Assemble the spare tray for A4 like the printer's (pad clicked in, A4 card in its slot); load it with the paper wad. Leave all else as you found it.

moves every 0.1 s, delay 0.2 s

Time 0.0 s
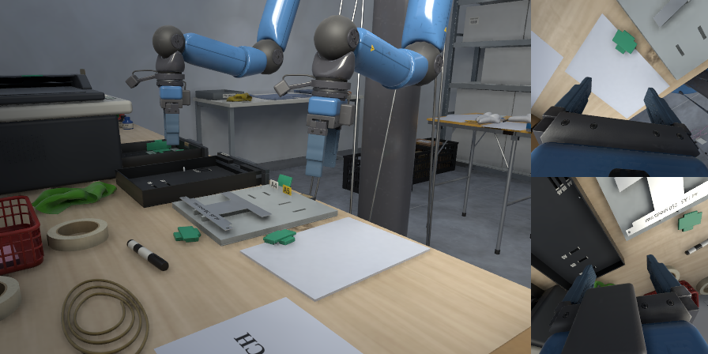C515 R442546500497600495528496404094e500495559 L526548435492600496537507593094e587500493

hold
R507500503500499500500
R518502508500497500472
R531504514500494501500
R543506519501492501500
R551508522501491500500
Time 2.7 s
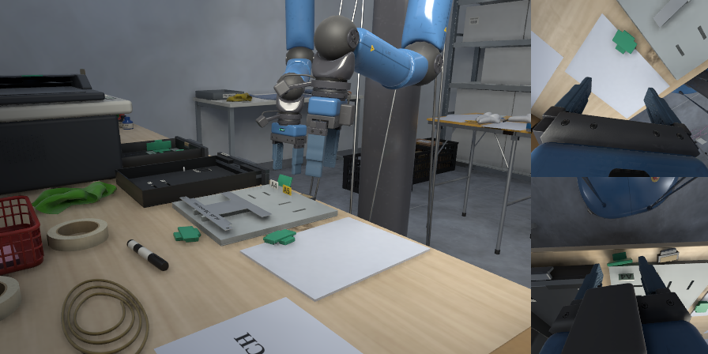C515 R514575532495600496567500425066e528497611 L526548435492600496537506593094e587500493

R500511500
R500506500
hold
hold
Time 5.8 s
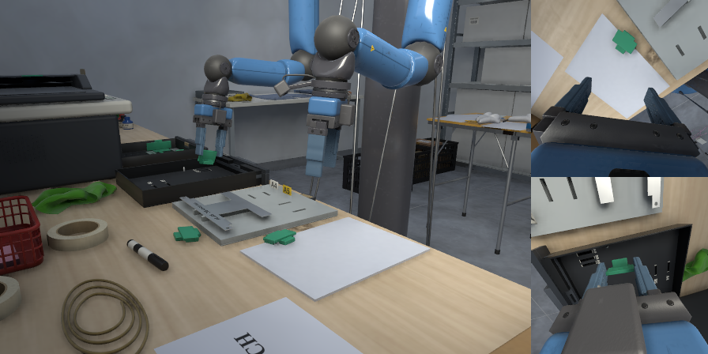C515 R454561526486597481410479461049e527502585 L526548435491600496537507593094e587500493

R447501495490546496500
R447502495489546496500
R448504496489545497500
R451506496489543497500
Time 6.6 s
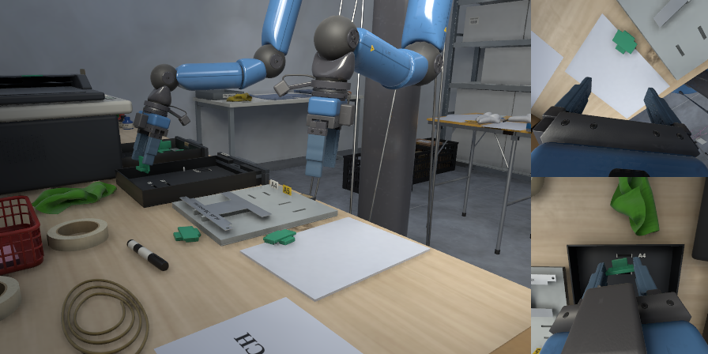C515 R413564522471593479435497576049e502498571 L526548435492600496537506593094e587500493

R498501499
hold
hold
hold
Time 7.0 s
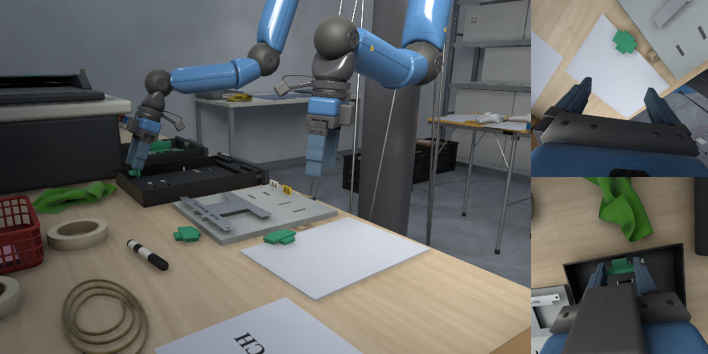C515 R409567521469593479444500583049e498497569 L526548435492600496537506593094e587500493

hold
hold
R501508501
R501517502
R501519502499500500500
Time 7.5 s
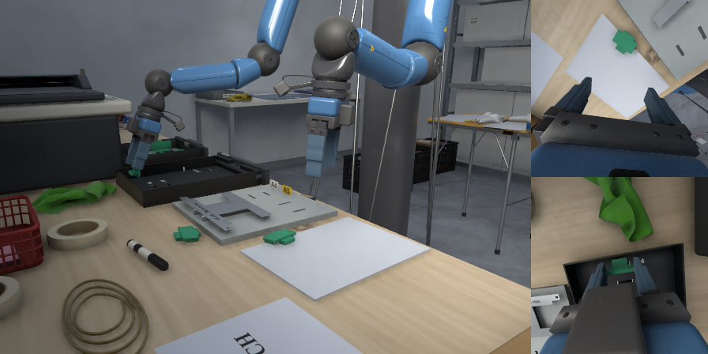C515 R410567521469593479444500583049e498497569 L526548435492600496537506593094e587500493

R500517500
R500512499
R500507499
R500506500
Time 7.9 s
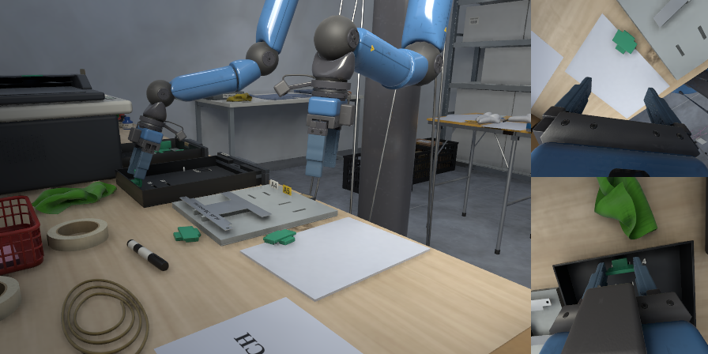C515 R410575522469593479444500583049e496496569 L526548435491600496537506593094e587500493

R500506500
R500504500
hold
hold
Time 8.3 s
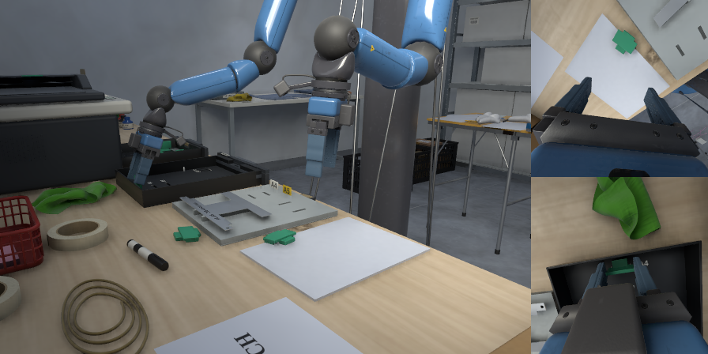C515 R410578522469593479444500583049e495496568 L526548435491600496537506593094e587500493

R500500500500500500511
hold
hold
hold
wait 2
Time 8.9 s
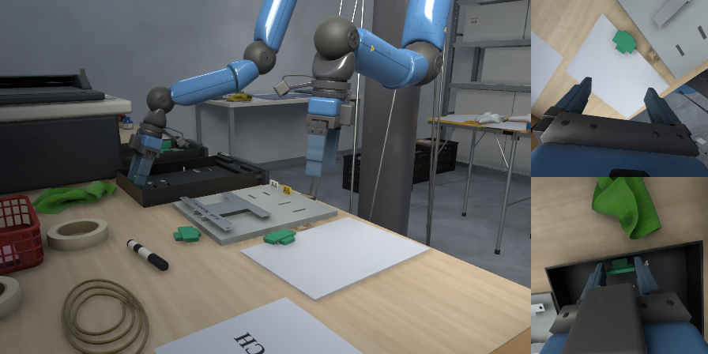C515 R410578522469593479444500583059e495496568 L526548435492600496537506593094e587500493

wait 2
R500490500
R502481500500499500500
R511480499502492500500
R521484497504484501500
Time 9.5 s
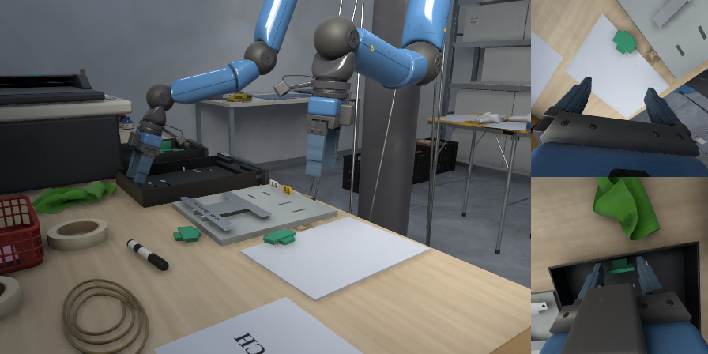C515 R410575521469593479444500583060e496496568 L526548435492600496537506593094e587500493

R535487495507473501500
R547490494510464502500
R554493494510459503500
R558496494510456503500
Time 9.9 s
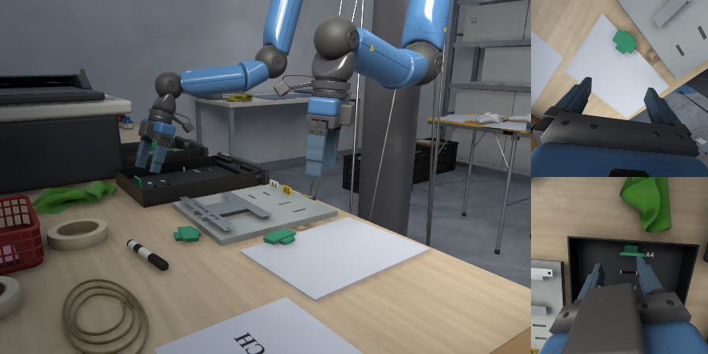C515 R421568520475594477421493561060e503499571 L526548435492600496537506593094e587500493

R559497493510455503500
R558498493509455503500
R558500493508454503500
R558501494508454503500
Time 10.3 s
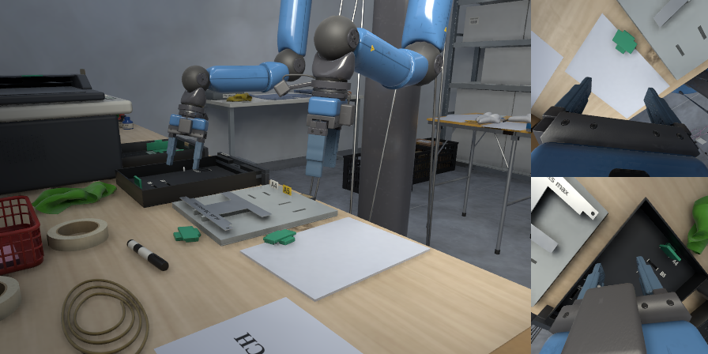C515 R450566517485597479402483489060e520502579 L526548435492600496537506593094e587500493

R558501494508454503500
R558502494507454503500
R558503494507454502500
R557503494507455502500
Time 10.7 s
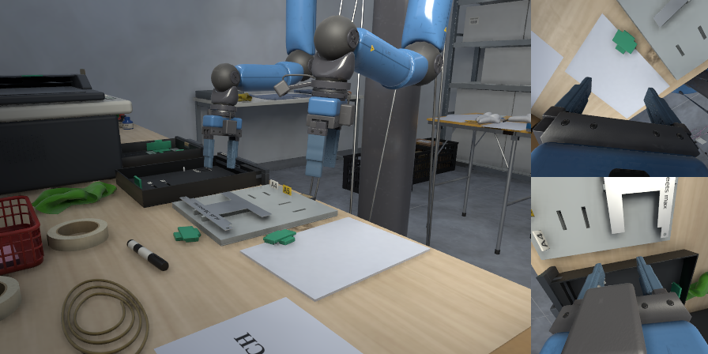C515 R475566514494598483433483427060e528501587 L526548435492600496537506593094e587500493

R557504494506454502500
R557505494505454502500
R557506494505454502500
R557508494505455501500
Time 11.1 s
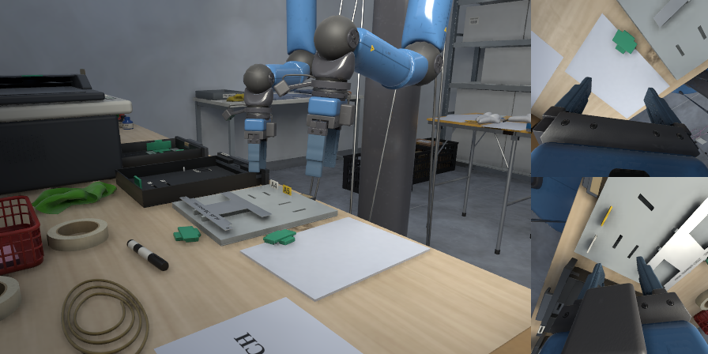C515 R500568512498600491496491400060e527501593 L526548435492600496537506593094e587500493

R553509494505458501500
R546510495505462500500
R533512496503472500500
R521512497502483500500
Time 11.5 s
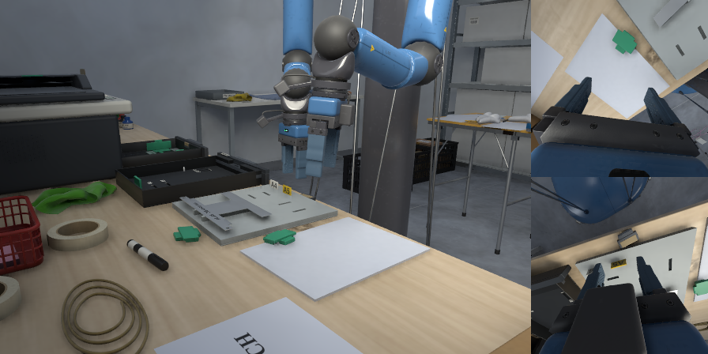C515 R520571510499600497551498414060e524501592 L526548435492600496537506593094e587500493

R511507499501492499500
R503502499
R500501500
hold
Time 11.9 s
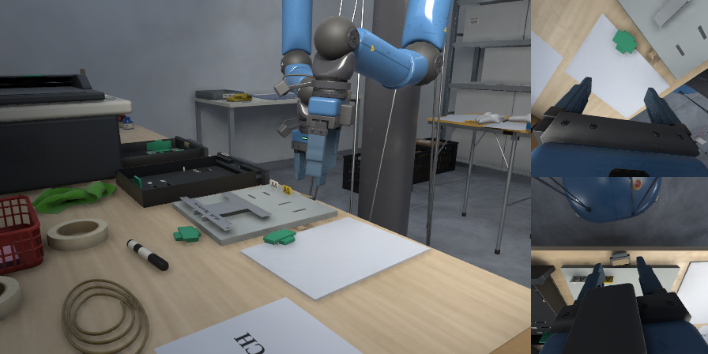C515 R528575510500600500569500428060e523501588 L526548435492600496537506593094e587500493

hold
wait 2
R500507500
R500515500500499500500
R500518500
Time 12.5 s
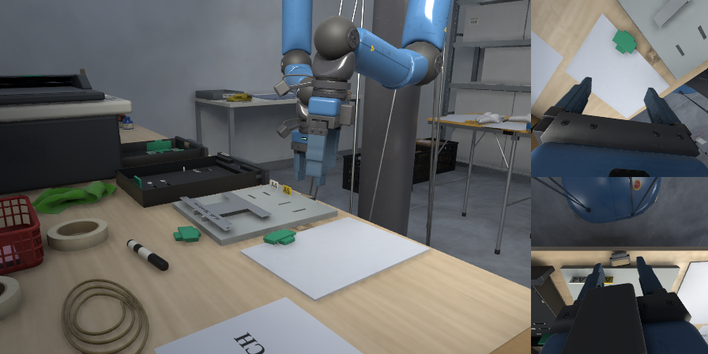C515 R528575509500600500569500428060e523501588 L526548435492600496537506593094e587500493

R500518500
R501516500
R501511500
R500505500
